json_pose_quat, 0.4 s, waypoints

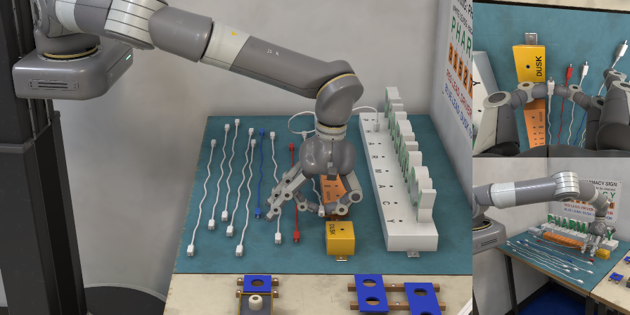R 663 -218 863, -9 0 -100, -99 -11 9, 9, tips 0 -18 157, 30 103 172, 0 14 160, -30 104 172. Base. Camera 768 -1593 1660, -18 88 -44, 98 18 -3
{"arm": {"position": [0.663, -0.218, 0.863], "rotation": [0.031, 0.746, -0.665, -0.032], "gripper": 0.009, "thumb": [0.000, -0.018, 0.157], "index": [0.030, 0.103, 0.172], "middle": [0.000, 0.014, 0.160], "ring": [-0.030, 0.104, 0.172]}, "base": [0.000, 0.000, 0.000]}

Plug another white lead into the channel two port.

{"arm": {"position": [0.699, -0.168, 0.905], "rotation": [0.024, 0.833, -0.552, -0.020], "gripper": 0.000, "thumb": [0.000, -0.015, 0.156], "index": [0.030, 0.098, 0.176], "middle": [0.000, 0.008, 0.157], "ring": [-0.030, 0.099, 0.175]}}
